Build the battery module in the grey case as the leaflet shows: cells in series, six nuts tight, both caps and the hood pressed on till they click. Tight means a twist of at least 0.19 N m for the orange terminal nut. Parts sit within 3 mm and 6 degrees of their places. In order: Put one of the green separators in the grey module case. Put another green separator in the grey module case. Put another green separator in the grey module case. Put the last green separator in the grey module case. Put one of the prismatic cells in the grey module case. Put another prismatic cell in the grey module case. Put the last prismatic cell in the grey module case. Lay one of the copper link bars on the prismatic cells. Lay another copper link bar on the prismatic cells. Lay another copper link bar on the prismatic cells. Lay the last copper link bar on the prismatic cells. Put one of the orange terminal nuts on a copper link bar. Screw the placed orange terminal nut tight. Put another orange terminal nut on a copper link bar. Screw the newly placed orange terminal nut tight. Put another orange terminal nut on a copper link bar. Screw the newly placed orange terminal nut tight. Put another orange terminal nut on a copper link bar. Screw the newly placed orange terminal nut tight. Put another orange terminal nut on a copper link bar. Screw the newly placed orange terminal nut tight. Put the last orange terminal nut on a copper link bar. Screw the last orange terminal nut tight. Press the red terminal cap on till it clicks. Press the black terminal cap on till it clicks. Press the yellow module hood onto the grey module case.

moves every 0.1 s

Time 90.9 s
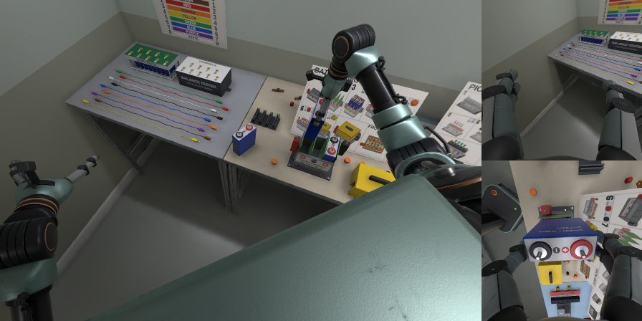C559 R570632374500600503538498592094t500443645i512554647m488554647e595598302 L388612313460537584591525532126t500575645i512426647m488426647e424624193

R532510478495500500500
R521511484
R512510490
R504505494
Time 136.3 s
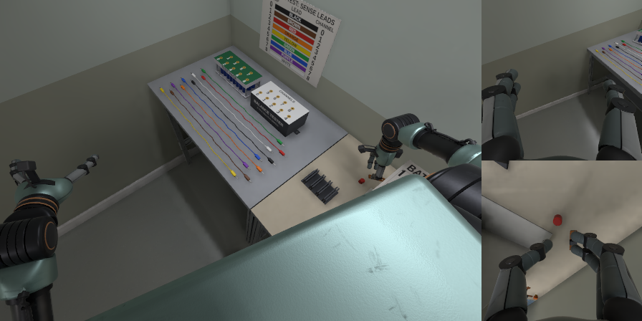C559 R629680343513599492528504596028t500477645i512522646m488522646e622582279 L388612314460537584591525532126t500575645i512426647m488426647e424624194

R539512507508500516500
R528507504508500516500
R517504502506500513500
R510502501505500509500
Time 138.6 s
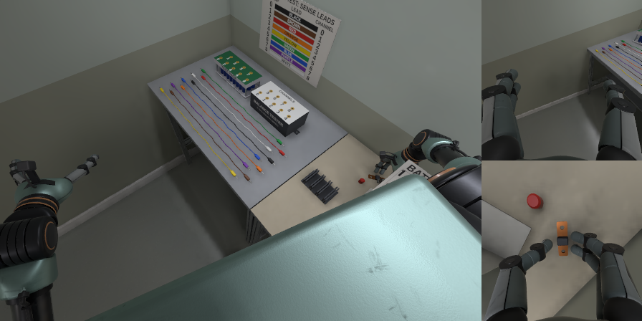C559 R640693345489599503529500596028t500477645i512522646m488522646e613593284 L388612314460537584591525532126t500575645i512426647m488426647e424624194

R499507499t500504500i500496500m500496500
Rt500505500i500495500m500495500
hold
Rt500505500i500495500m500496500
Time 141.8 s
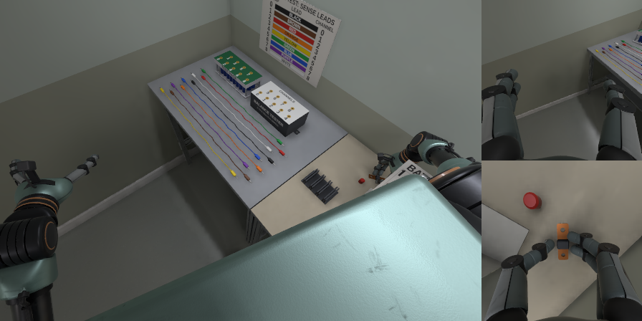C559 R641695345490599503529500596022t500480645i512516647m488521646e612594285 L388612314460537584591525532126t500575645i512426647m488426647e424624194

R501500499499499497500m500504501
R501500499499499497500m500504501
R501500499499499497500
R501500499
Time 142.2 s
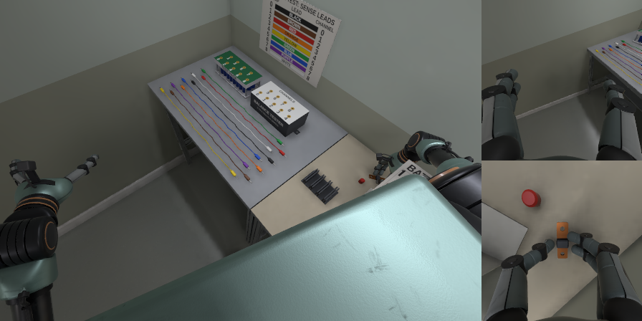C559 R641695345495600502528500596023t500480645i512516647m488523646e612594284 L388612314460537584591525532126t500575645i512426647m488426647e424624194

Rt500504500i500495500m500497501
Rm500496500
Rt500504500i500495500
R499501498t500499500i500500499m500495500
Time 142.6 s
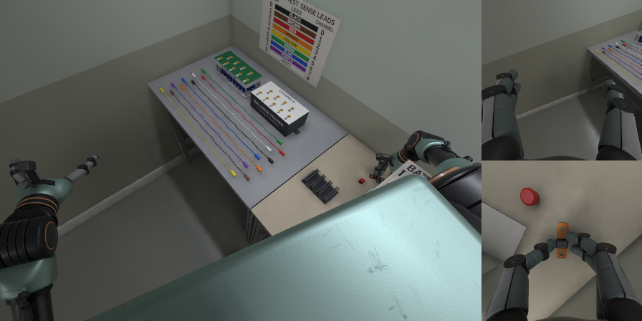C559 R641695345495600502528500596017t500483645i512513647m488521646e612594284 L388612314460537584591525532126t500575645i512426647m488426647e424624194

Rm500496500
Ri500501500m500496500
Rm500496500
Rm500496500
Rm500496500
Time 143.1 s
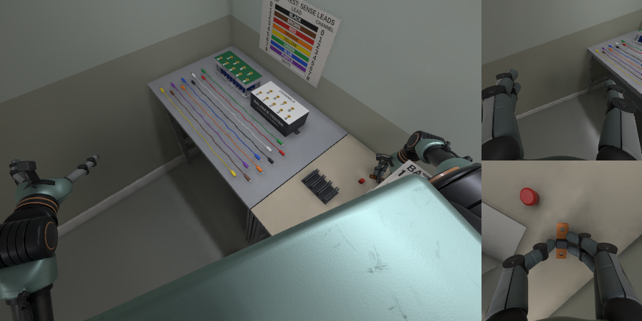C559 R641695345495600502528500596017t500482645i512514647m488516646e612594284 L388612314460537584591525532126t500575645i512426647m488426647e424624194

hold
Rm500499501
Rt500503499i500497499m500499500
Rt500506498i500494498m500497499
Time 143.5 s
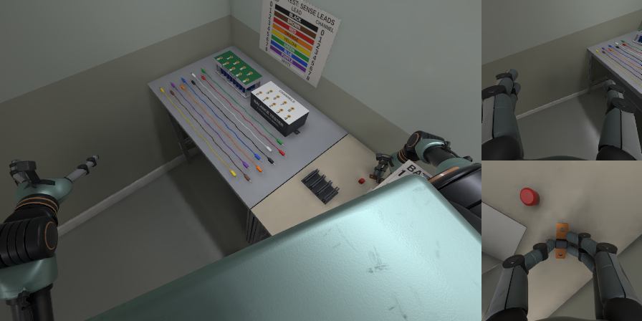C559 R641695345495600502528500596015t500482645i512513646m488515646e612594284 L388612314460537584591525532126t500575645i512426647m488426647e424624194

Rt500508498i500494498m500496499
Rm500495498
Ri500495498m500494498
hold
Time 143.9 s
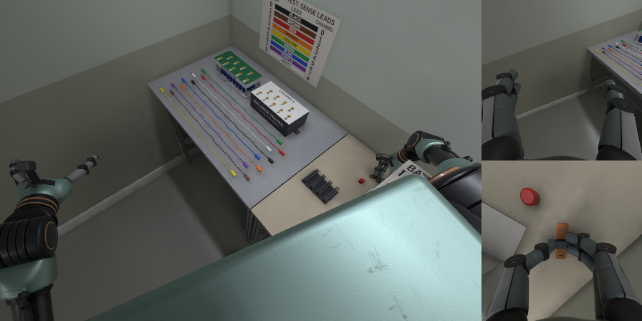C559 R641695345495600502528500596013t500484645i512512646m488515646e612594284 L388612314460537584591525532126t500575645i512426647m488426647e424624194

hold
hold
R499500498
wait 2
R499493498
R499484499500500499500
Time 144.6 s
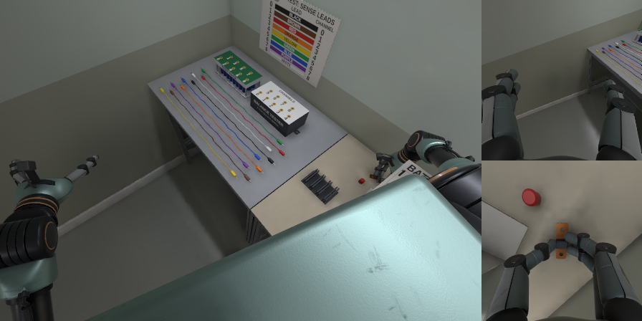C559 R641693344495600501528500596013t500484645i512512646m488515646e613594283 L388612314460537584591525532126t500575645i512426647m488426647e424624194

R495473500498500494500
R488466501496500489500 L499499498
R471466503496500488500
R453470507496500489500
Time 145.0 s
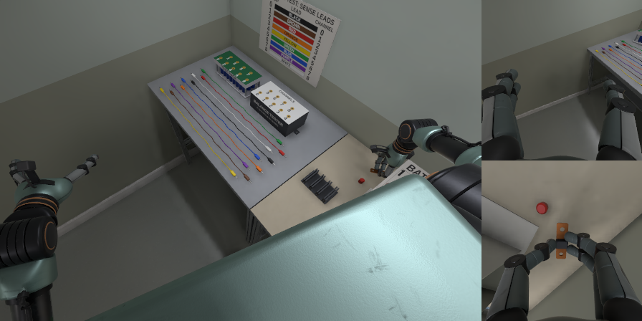C559 R633681346510599497528500596013t500484645i512512646m488515646e621583280 L388612314460537584591525532126t500575645i512426647m488426647e424624194

R443476509499500494500
R439479511501500499500
R441482509503500505500
R440483509505500509500
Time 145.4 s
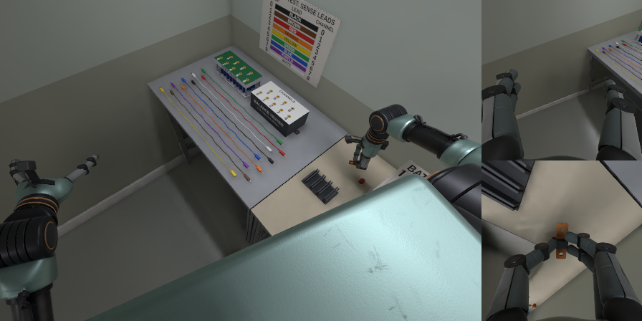C559 R609673351510600499528498596013t500484645i512512646m488515646e621583280 L388612314460537584591525532126t500575645i512426647m488426647e424624194

R440483508506499511500
R440483508506499512500
R439482509505500509500
R439482510503500504500
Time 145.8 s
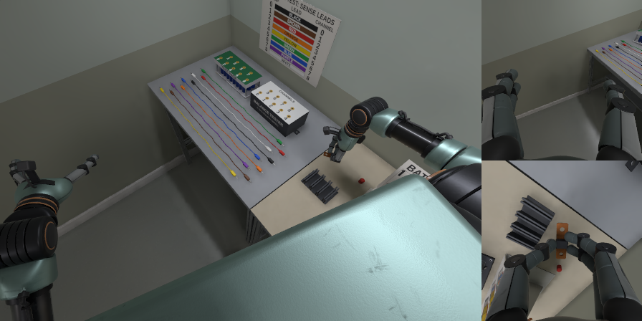C559 R583666355497600507528494596013t500484645i512512646m488515646e618587281 L388612314460537584591525532126t500575645i512426647m488426647e424624194

R439483510502500501500
R439483510502500500500
R439483510502500500500
R438482510502499500500
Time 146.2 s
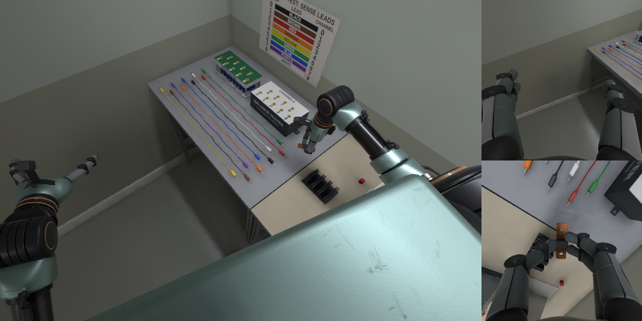C559 R558659360496599509528492596013t500484645i512512646m488515646e599607283 L388612314460537584591525532126t500575645i512426647m488426647e424624194

R439482509
R438482509502500500500
R444484508
R451486507501500499500
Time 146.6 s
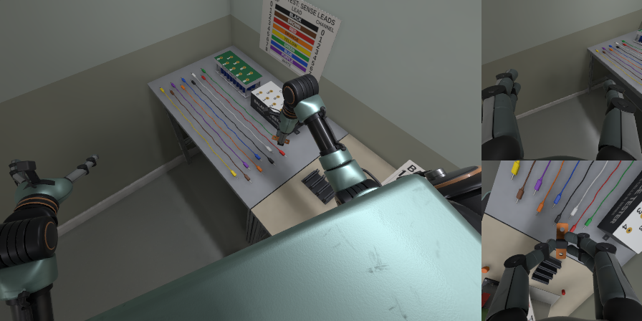C559 R534652364496599511527490596013t500484645i512512646m488515646e571619289 L388612313460537584591525532126t500575645i512426647m488426647e425624194

R462489506
R472492504501499500500
R486495501
R496498499501500500500
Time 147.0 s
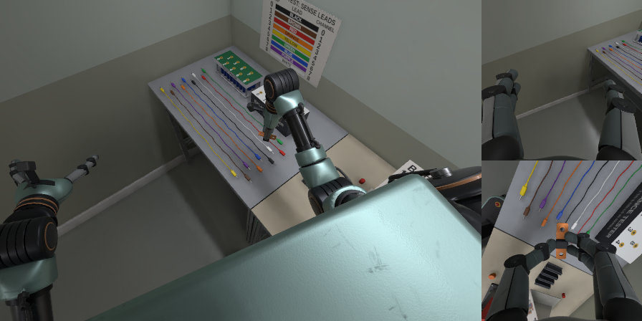C559 R524650366497599512526489596013t500484645i512512646m488515646e556621291 L389612313460537584591525532126t500575645i512426647m488426647e425624193

hold
R501499499
hold
hold
R500499500
